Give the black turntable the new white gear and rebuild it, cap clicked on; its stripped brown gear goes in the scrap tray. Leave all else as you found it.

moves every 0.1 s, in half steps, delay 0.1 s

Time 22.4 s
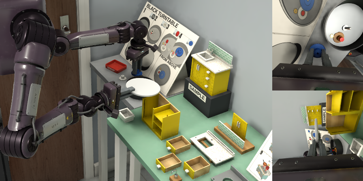C534 R505747613575511565492599493007e423719502 L509783700499600500440499420023e425727668

L497524498500500500513
hold
L498502499
hold
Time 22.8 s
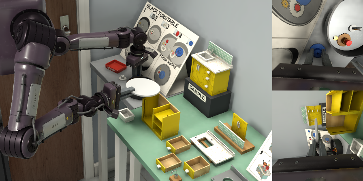C534 R505747613575511565492599493007e423719502 L509789700500600500440500420023e425727668

L498500499
hold
hold
hold
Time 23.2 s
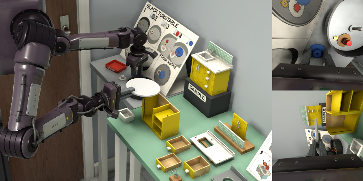C534 R505747613575511565492599493007e423719502 L509789700499600500440500420036e425727668

hold
L497472501501500498488
L499444497
L499428481
L498430460
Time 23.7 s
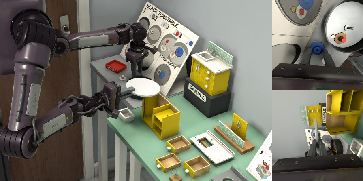C534 R505747613575511565492599493007e423719502 L509781700500600500440501420036e424727668

L496456431499500502500
L496486415
L499512430
L499522458
